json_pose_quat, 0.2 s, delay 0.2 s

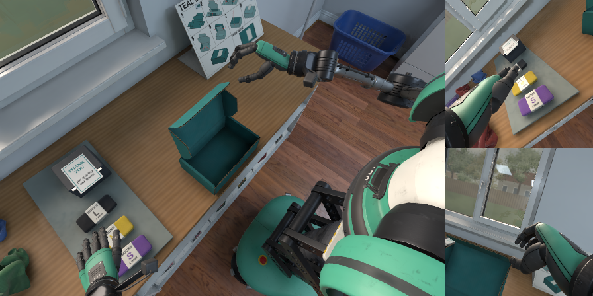R 512 -87 1080, 56 49 -67, 77 0 64, 30, tips 15 24 124, 21 69 125, 4 69 125, -13 70 122, -28 72 109. L 438 467 877, -1 -1 -100, -99 14 1, 28, tips 55 -104 74, 27 -144 97, 4 -150 106, -18 -145 97, -40 -123 85. Base. Camera 248 317 1545, 27 -37 -89, -77 -64 3
{"right": {"position": [0.512, -0.087, 1.080], "rotation": [0.065, 0.582, 0.704, 0.402], "gripper": 0.030, "thumb": [0.015, 0.024, 0.124], "index": [0.021, 0.069, 0.125], "middle": [0.004, 0.069, 0.125], "ring": [-0.013, 0.070, 0.122], "little": [-0.028, 0.072, 0.109]}, "left": {"position": [0.438, 0.467, 0.877], "rotation": [0.007, 0.656, -0.755, 0.001], "gripper": 0.028, "thumb": [0.055, -0.104, 0.074], "index": [0.027, -0.144, 0.097], "middle": [0.004, -0.150, 0.106], "ring": [-0.018, -0.145, 0.097], "little": [-0.040, -0.123, 0.085]}, "base": [0.000, 0.000, 0.000]}

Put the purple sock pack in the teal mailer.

{"right": {"position": [0.512, -0.088, 1.080], "index": [0.021, 0.068, 0.125], "ring": [-0.013, 0.069, 0.122], "little": [-0.027, 0.072, 0.109]}, "left": {"position": [0.445, 0.475, 0.877], "rotation": [0.004, 0.660, -0.751, 0.001], "index": [0.027, -0.143, 0.097], "middle": [0.004, -0.153, 0.102], "ring": [-0.017, -0.145, 0.098]}}
